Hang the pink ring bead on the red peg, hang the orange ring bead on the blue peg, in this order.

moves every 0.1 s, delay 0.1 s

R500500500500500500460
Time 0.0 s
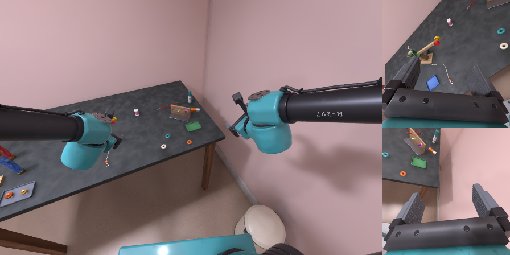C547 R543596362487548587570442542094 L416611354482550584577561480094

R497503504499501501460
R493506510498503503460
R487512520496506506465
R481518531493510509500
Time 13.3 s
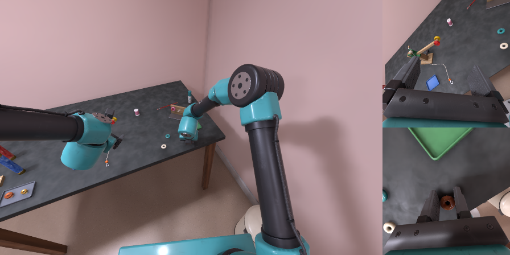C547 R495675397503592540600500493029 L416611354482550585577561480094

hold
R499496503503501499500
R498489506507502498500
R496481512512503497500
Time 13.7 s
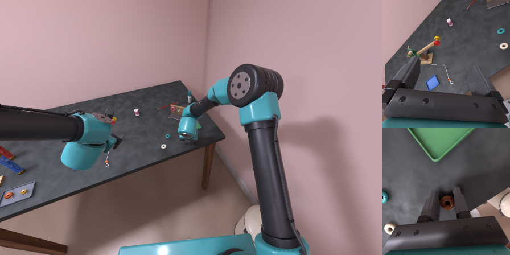C547 R494674398504590543600500492029 L416611354482550584577561480094

R494477519516504497500
R491477524518504496500
R490479527519505496500
R490483528519505496500
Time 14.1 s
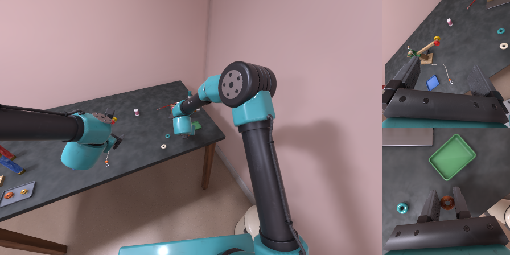C547 R491664406510578562599498486029 L416611354482550584577561480094

R490484529519505496500
R490486531519505496500
R490488531519505496500
R491490532519505495500
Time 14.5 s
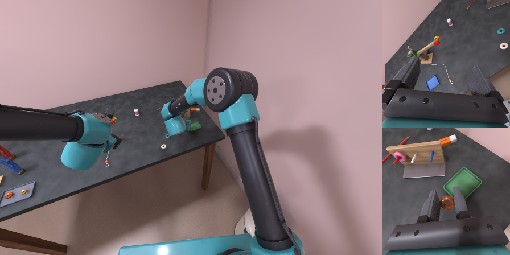C547 R487658419519558579598498478029 L415611354482550584577561480094

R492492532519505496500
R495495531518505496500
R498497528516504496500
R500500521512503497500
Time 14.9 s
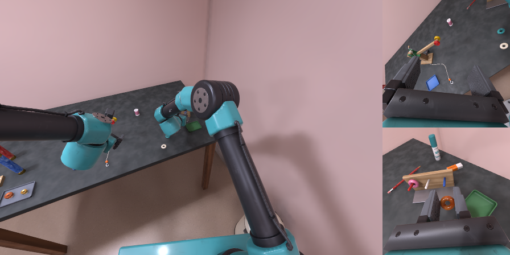C547 R484655432528534590596499471029 L416611354482550584577561480094

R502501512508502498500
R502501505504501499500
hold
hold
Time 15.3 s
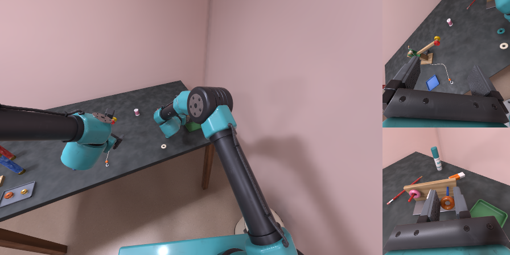C547 R484655437530524592595500469029 L415611354482550584577561480094

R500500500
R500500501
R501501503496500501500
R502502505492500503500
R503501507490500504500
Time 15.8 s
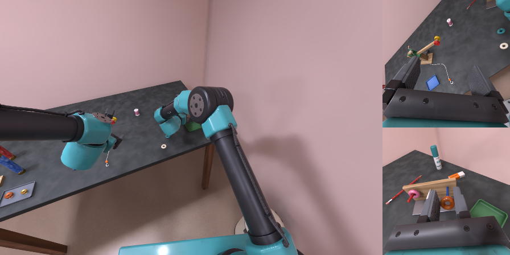C547 R485655438530528591595500469029 L416611354482550585577561480094

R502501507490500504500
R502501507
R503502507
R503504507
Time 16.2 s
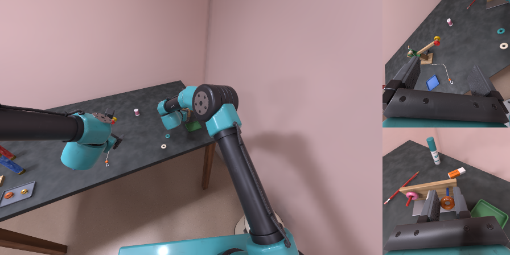C547 R486656441529539588595500469029 L416611354482550585577561480094

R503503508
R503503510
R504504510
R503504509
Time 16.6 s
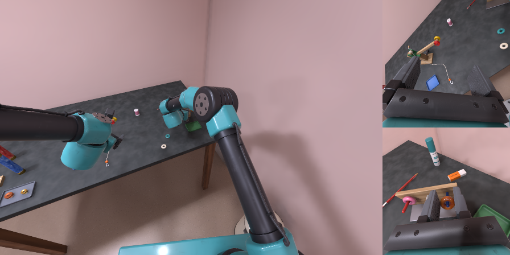C547 R487657445529538588595500468029 L416611354482550585577561480094

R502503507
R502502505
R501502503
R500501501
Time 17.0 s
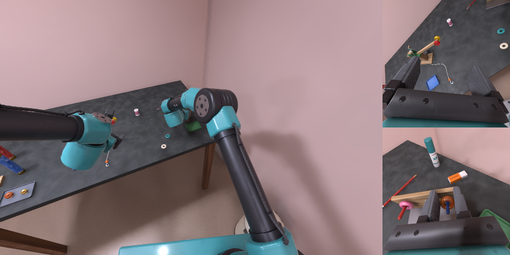C547 R488659448529538588595500469029 L415611354482550585577561480094

hold
hold
hold
R500500500499500500515
hold
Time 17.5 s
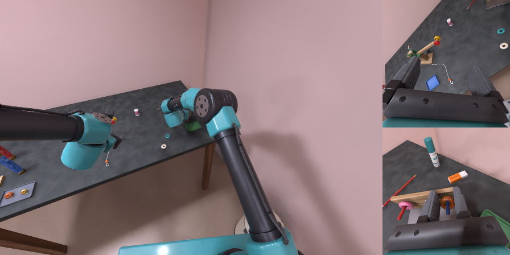C547 R488659448529539588595500469029 L416611354482550585577561480094

R500499500500500500500
hold
R499499498
R498498493
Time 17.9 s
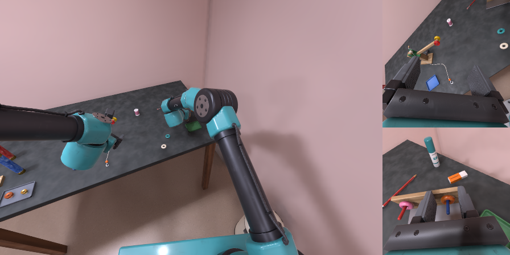C547 R488659448529539587595500469044 L416611354482550585577561480094

R496492487
R494484481
R492475478500500500540
R491464476500500500540
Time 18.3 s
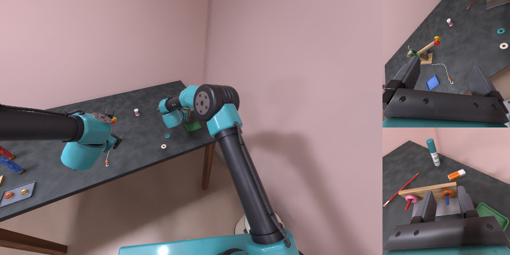C547 R486655443529539588595500469044 L415611354482550585577561480094

R492459476500500500540
R492458476500500500538
R494465480
R496475486
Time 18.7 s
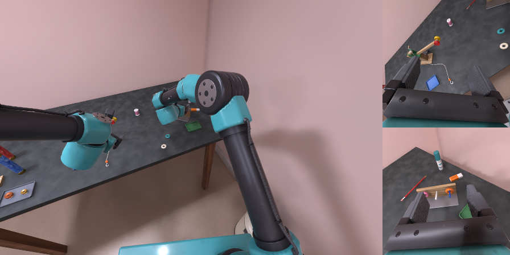C547 R482636431528538588595500469078 L415611354482550585577561480094

R498487493
R498495497
hold
hold
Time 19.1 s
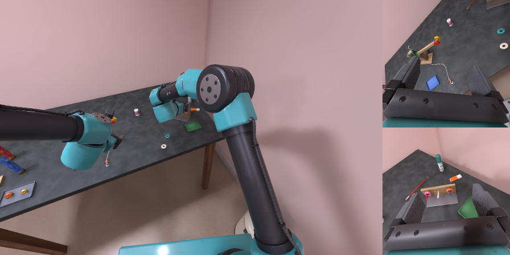C547 R481631428529539588595500469094 L416611354482550585577561480094

hold
hold
hold
hold
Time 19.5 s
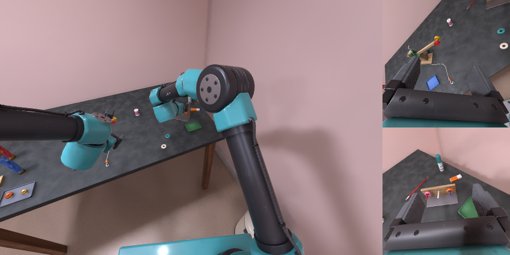C547 R481631428529539588595500469094 L416611354482550585577561480094

hold
hold
hold
hold
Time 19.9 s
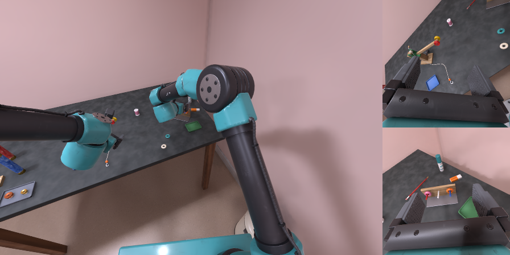C547 R481631428529539588595500469094 L415611354482550585577561480094

done
